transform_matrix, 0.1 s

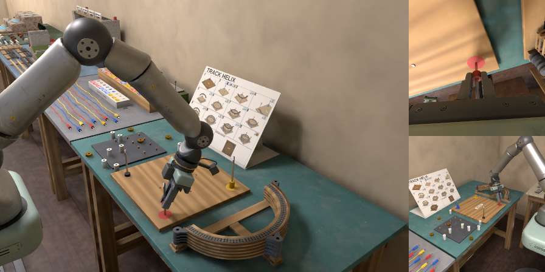R 451 -155 61, -40 15 -91, -34 -94 0, 16. Base. Camera 37 -886 691, 53 72 -45, 81 -59 3
matrix: 0.852 -0.343 -0.396 0.451 -0.310 -0.939 0.146 -0.155 -0.422 -0.002 -0.907 0.061; gripper: 0.016
base: 0.000 0.000 0.000

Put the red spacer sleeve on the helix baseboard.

matrix: 0.854 -0.342 -0.392 0.451 -0.310 -0.940 0.145 -0.155 -0.418 -0.002 -0.908 0.039; gripper: 0.000
